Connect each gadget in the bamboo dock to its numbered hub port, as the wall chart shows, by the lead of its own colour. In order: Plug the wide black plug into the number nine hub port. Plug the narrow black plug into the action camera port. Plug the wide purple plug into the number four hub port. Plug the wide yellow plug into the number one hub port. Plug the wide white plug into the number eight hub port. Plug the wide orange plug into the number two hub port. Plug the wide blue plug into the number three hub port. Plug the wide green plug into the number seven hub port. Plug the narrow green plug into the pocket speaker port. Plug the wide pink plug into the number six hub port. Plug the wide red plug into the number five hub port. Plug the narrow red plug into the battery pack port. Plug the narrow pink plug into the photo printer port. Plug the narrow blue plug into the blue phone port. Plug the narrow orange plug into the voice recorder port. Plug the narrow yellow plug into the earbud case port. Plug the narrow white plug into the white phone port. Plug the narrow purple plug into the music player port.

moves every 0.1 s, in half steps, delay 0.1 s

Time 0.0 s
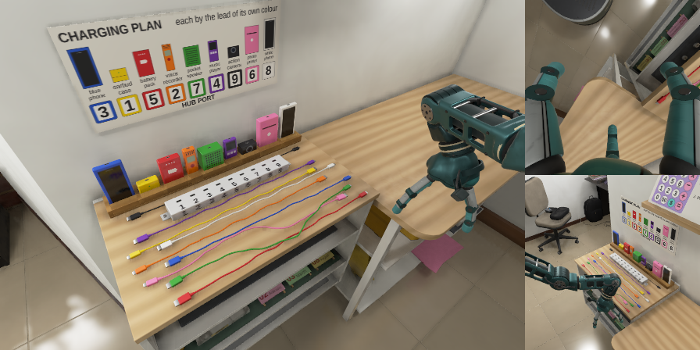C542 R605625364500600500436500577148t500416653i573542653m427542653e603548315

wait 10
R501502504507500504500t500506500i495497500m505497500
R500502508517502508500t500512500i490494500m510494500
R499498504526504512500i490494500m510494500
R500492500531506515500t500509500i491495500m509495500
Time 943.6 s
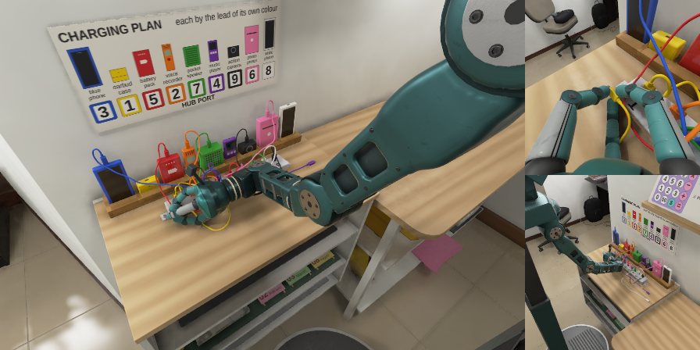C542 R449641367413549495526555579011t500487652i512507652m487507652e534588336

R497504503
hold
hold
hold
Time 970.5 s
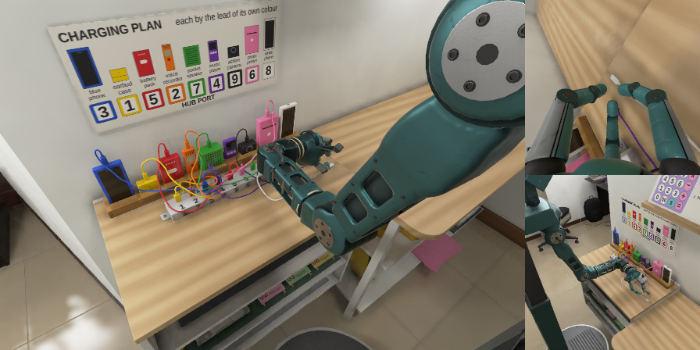C542 R552636420558567547448574458022t500481653i516509653m483510652e540599328

R498500500
hold
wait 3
R508506506
R516510513
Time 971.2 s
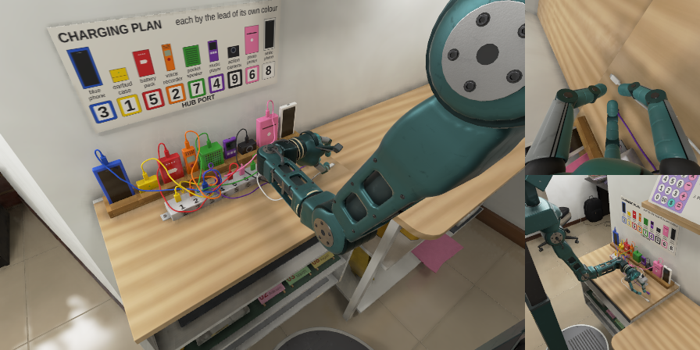C542 R552636420558567547448574458022t500481653i516509653m483510652e540599328

R521516517
R523520519500500502500
R523522519499498502500
R521522517
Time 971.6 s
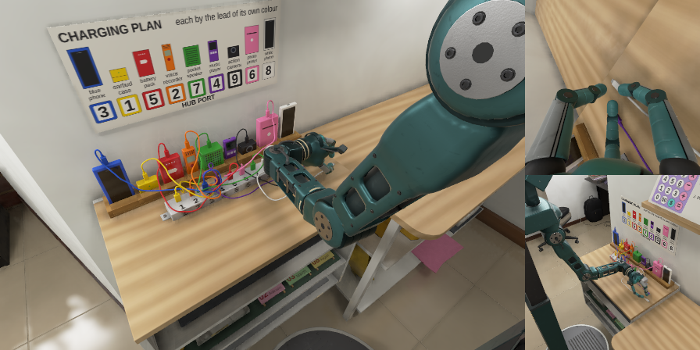C542 R557640424557568547448574457022t500481653i516509653m483510652e541598331

R516520513
R510518508
R505514503
R502508501
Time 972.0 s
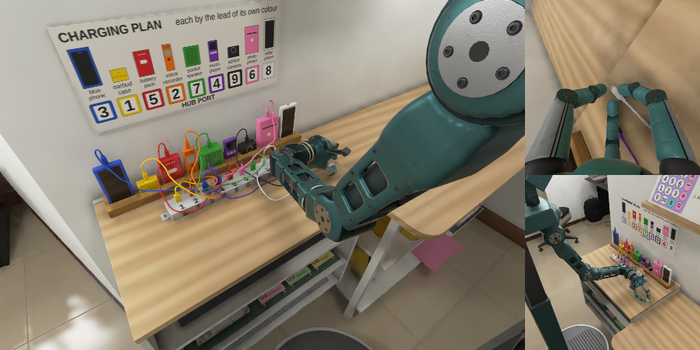C542 R559644426557568547448573457022t500481653i516509653m483510652e541597333

R500504500
R500502500
hold
Ri501501500
Rt500504500i498499500m502499501
R500504500t500506499i496498500m503498500
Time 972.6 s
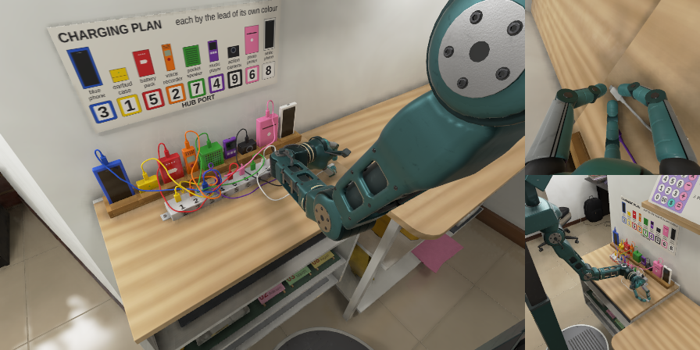C542 R560645426557568547448574457021t500481653i516509652m484509652e541597334

Rm504498500
Rt500504500i496498500m504498500
Rt500502499i497498498m503498498
Rt500505498i493496496m507496496
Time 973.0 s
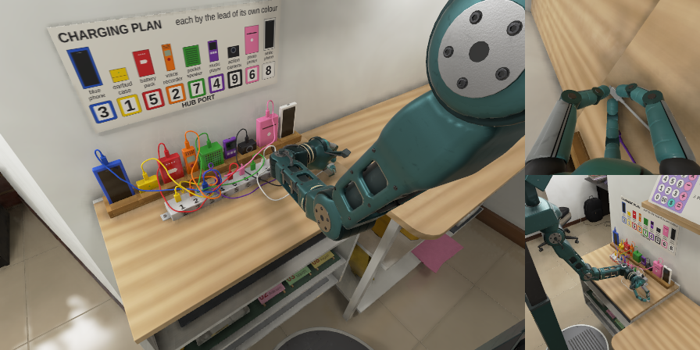C542 R559645426557568547448573457012t500487652i513507653m487508653e541597334

hold
R500502502t500503498
hold
hold
hold
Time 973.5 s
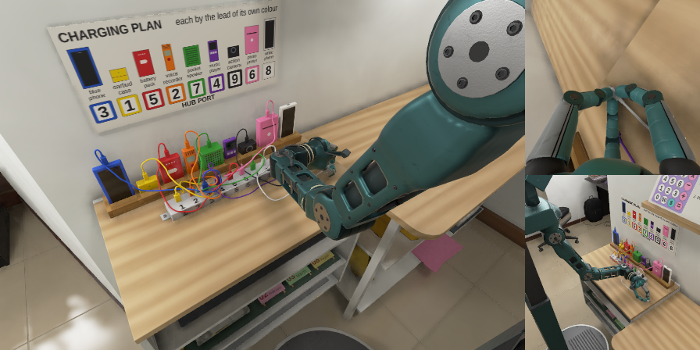C542 R560645426557568547448573457008t500492649i512507652m488507651e541597334

R500486500500500502500
R498470499503502503500
R488454493513502509500
R474446486520502513500
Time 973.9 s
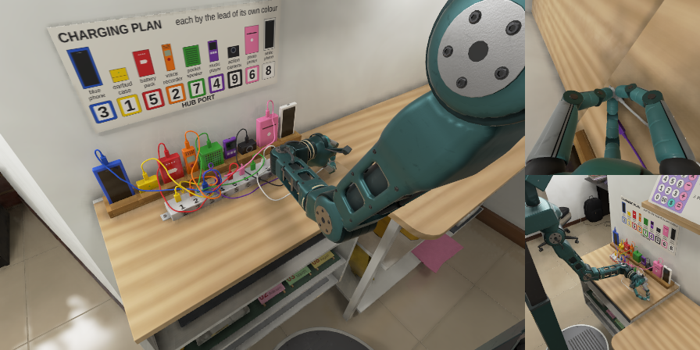C542 R559641426555568548446573459008t500491649i512507652m488507651e542597333

R453446477528504520500
R435454471534506527500
R424470468536506528500
R420488469538506527500
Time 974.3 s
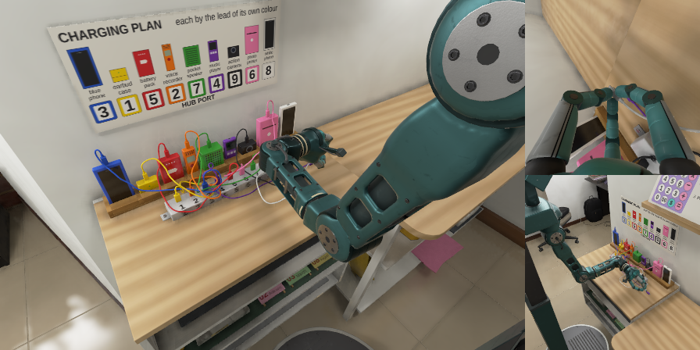C542 R547630421546564561432570477008t500491649i512507652m488507651e542600325

R423504472537506526500
R428516477535506524500
R441526486528504522500
R455534493523504517500
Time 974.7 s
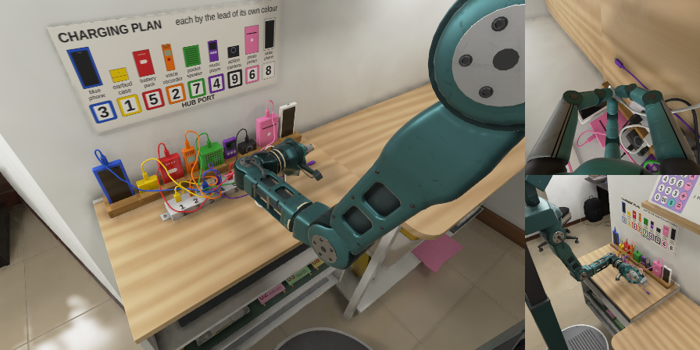C542 R531631416537553576420560498008t500491649i512507652m488507651e538600323

R473532499515502511500
R486526502508502506500
R493518506
R496512507
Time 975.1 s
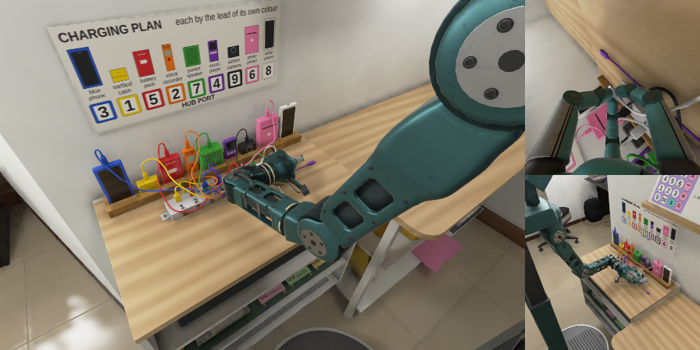C542 R525637416536547581416554506008t500491649i512507652m488507651e534598325

R498506507
R499504502
R498502500
hold
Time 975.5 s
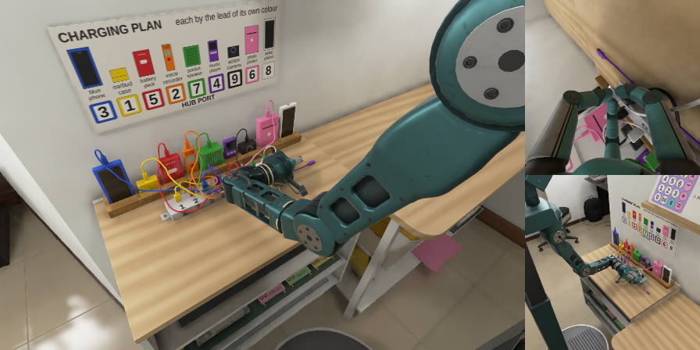C542 R525639417535548580416554505008t500491649i512507652m488507651e532597327

hold
R499502502
R497504505
R497504505
R497504505
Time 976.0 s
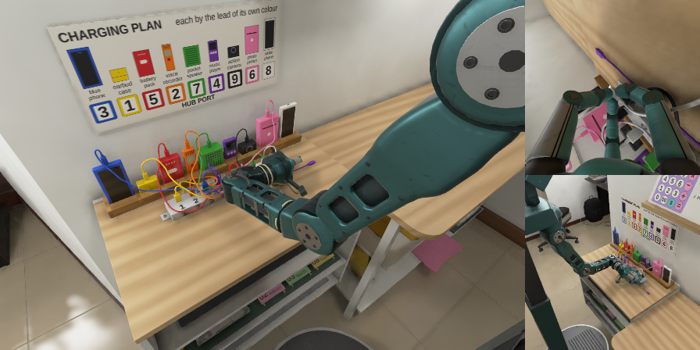C542 R524639417535548580416554505008t500491649i512507652m488507651e531597328

R497506505
R497506505t500501500m507496497
Ri494496497
hold
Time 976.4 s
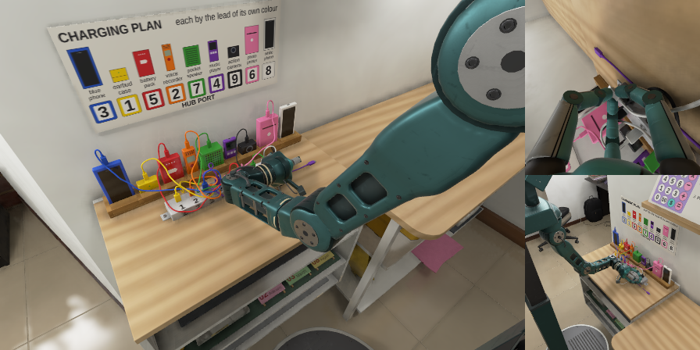C542 R524640418536548580416554506007t500492649i512507651m488507651e530596329

hold
R497506505i493496497
Rt500499501i495497498m505497498
R498506507t500498501i496498498m504498498
R496508507i497498499m504498499
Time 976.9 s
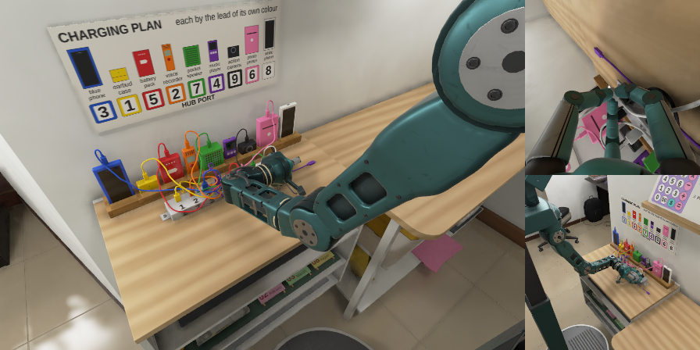C542 R524640418536547580416554506007t500492650i512507651m488507651e530596329

Rt500498501m503498499
Ri498499499
Rm503498499
Rt500498501i498499500m502499500
hold
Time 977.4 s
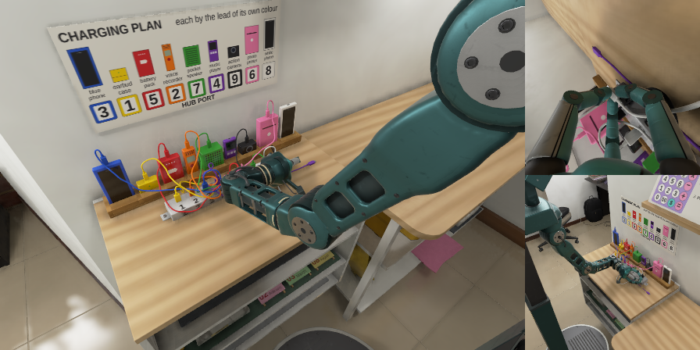C542 R523640418536548580416554505009t500490651i512507651m487507652e530596329

Rm502499499
Rm503498498
Rt500501500
Rm503498499
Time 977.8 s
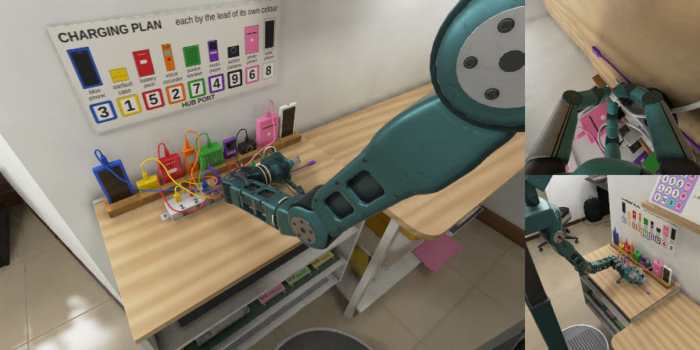C542 R523641418535548580416554505011t500488652i512507652m487507652e530596329

hold
hold
hold
hold
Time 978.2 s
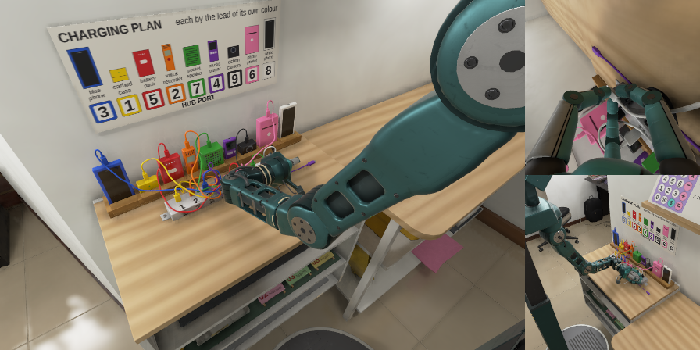C542 R523641418535548580416554505010t500489652i512507652m487507652e530596329

hold
Rt500503499i494497497m506496497
Rt500510495i485492492m515491492
Rt500517490i477486484m524486484
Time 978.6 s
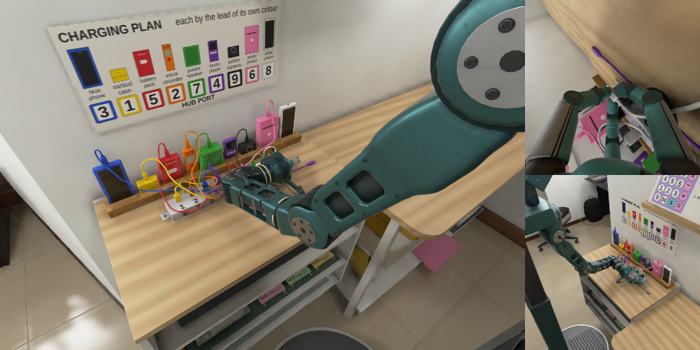C542 R523641418535548580416554505009t500490652i512507652m488507652e530596329

Rt500519488i473484480m527484480
hold
hold
Rt500514491
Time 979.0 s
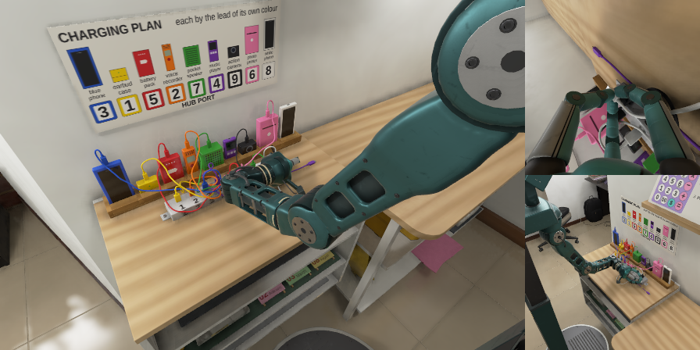C542 R524640418536548580416554506004t500495649i511506652m489507652e530596329

R499500502
R500498500
R503496497
R505494495
R504492493
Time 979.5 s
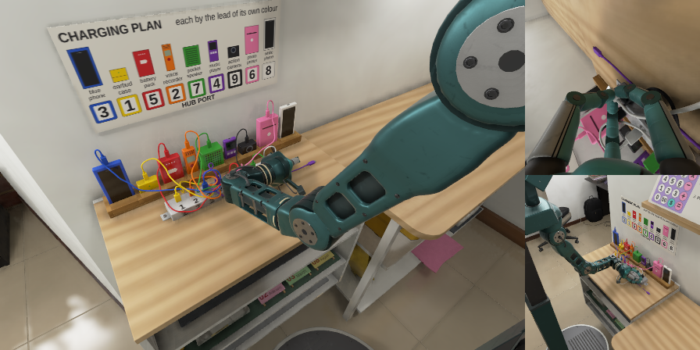C542 R524640418535548580416554505003t500496648i511506652m489507652e530596329

R505492495
hold
hold
hold
